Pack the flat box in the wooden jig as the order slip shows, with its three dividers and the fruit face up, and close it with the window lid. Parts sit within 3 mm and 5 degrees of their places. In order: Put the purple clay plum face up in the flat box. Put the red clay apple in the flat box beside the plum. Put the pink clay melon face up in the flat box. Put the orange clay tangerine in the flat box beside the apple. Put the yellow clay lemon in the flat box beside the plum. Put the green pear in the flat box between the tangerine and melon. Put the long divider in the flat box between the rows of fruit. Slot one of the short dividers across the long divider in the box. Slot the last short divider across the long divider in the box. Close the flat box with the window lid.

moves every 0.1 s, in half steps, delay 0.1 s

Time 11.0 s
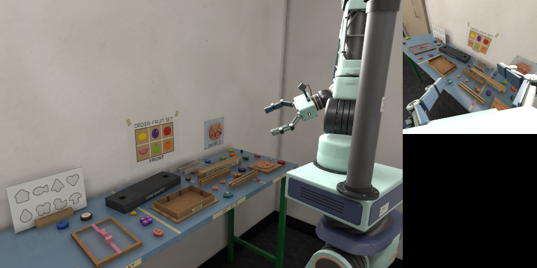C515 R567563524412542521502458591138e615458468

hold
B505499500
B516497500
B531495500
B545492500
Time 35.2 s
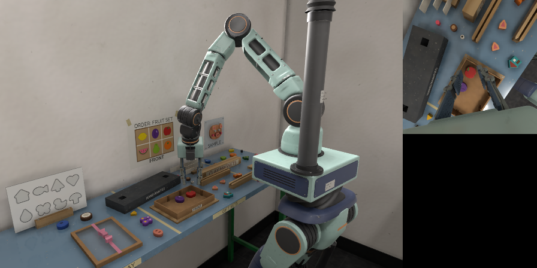C515 R489617510499596528600500502043e534477512

R543478613506492501500
R552484615508492500500
R556490614508492500500
R560492615510492500500
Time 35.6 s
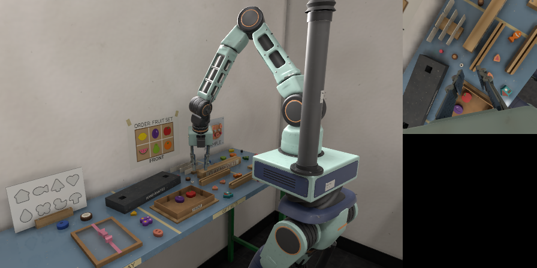C515 R498611533497595532600500508037e547471516

R564494612510492500500
R569496607508494500500e548494519
R574498604509494502500e548496521
R576498603509492502500
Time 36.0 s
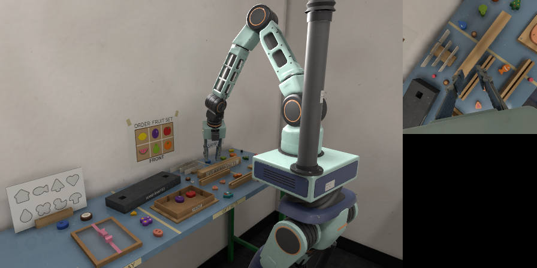C515 R514610560495592538599500514037e560469521

R577500599509492502500
R581502596509492502500
R586502594508492500500
R588504594508492500500
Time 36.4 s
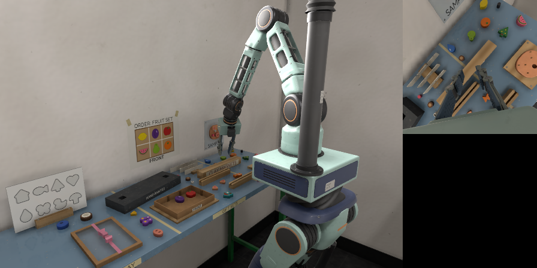C515 R530610579491590542598500520037e567469525

R587506590509492502500
R590508594511492504500
R591510589511492504500
R591512587511490502500
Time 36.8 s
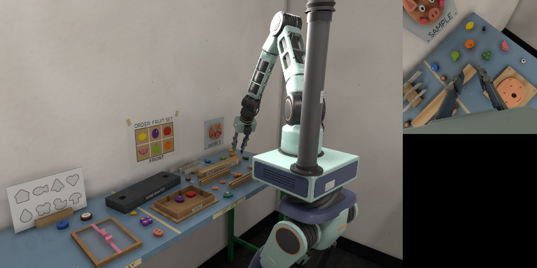C515 R552612602487587548596500526037e589475536

R590516585511490502500
R587522578509492504500
R574526567509492504500
R553526549
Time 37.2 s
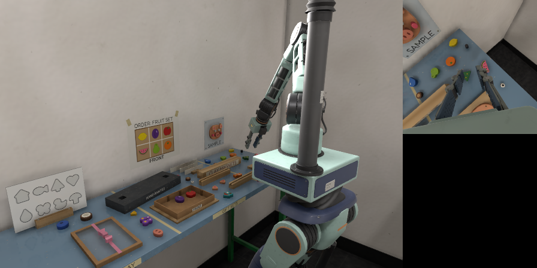C515 R571616619482584552594500533037e610486541

R531526527504496501500
R511516512
hold
hold
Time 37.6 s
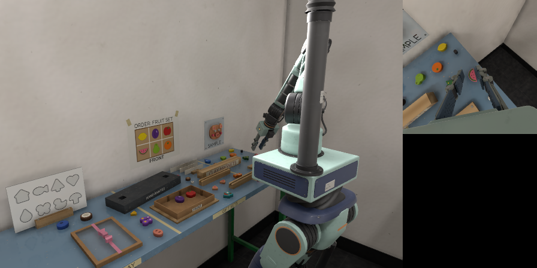C515 R578621625480582554593500536037e616491543

hold
hold
R498512500
R498524500500498500500
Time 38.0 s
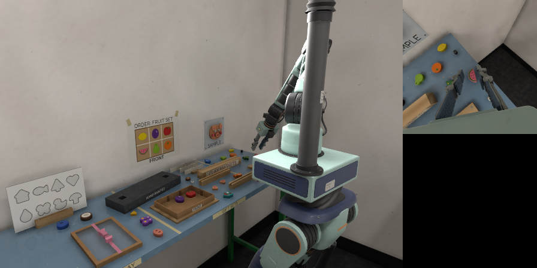C515 R577621625480582554594499535037e616492544

R498530500
R500530500
R500526498
R500520498
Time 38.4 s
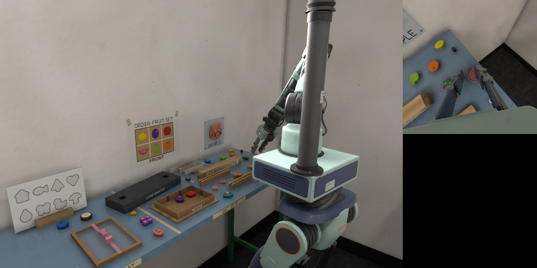C515 R577627624480582553593499536037e618498546

R500510500
hold
hold
hold
R500500500500500500483
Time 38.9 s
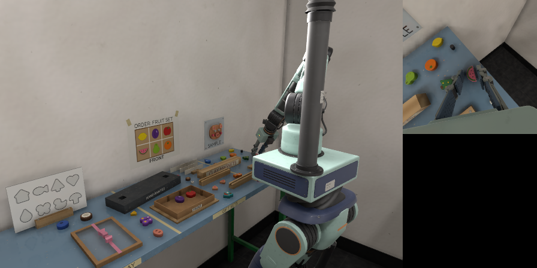C515 R577629624480582554593499536037e619499547

hold
hold
hold
hold
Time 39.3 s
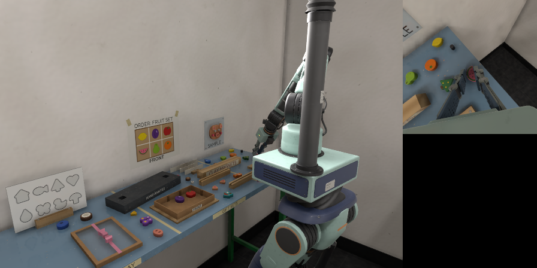C515 R577629624480582554593499536022e619499547

hold
R500490500
R500472500
R487458489500494500500
R468452471500482500500
R444454448500468500500
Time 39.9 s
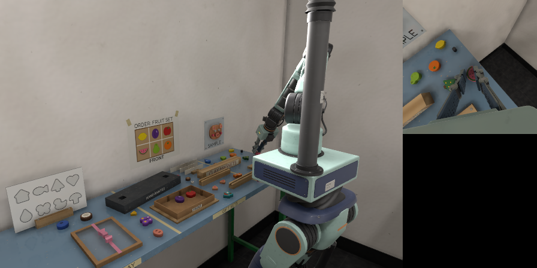C515 R575623623478582553592500540022e618492543

R423462428500458500500
R406472416500452500500
R400478409500448500500
R400484409500450500500
